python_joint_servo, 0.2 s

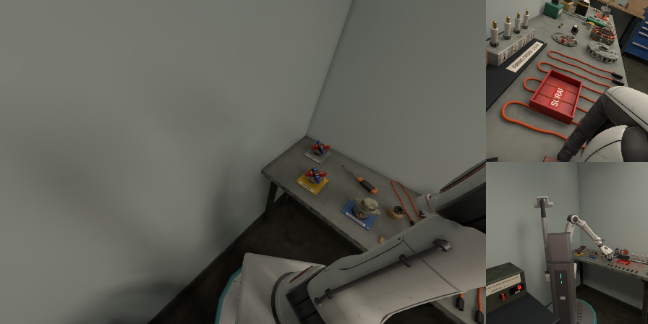R joints 55 14 123 -72 45 119, 283 -506 824, 19 -17 -97, -69 -72 -1, 0, tips 21 49 177, 23 80 179, 9 62 105, -14 57 93, -30 55 85. Torso joints 418. Base. Camera 19 166 1484, 67 10 -73, 14 -99 0
arm.servo_j([0.952, 0.236, 2.145, -1.254, 0.788, 2.085])
arm.gripper.move(0.000)
arm.move_thumb(0.021, 0.049, 0.177)
arm.move_index(0.023, 0.080, 0.179)
arm.move_middle(0.009, 0.062, 0.105)
arm.move_ring(-0.014, 0.057, 0.093)
arm.move_little(-0.030, 0.055, 0.085)
torso.move(0.418)
base.move(0.000, 0.000, 0.000)

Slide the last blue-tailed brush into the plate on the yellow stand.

arm.servo_j([0.952, 0.237, 2.145, -1.255, 0.788, 2.086])
arm.move_thumb(0.023, 0.066, 0.171)
arm.move_index(0.026, 0.063, 0.172)
arm.move_middle(0.009, 0.061, 0.100)
arm.move_ring(-0.014, 0.057, 0.089)
arm.move_little(-0.029, 0.055, 0.081)
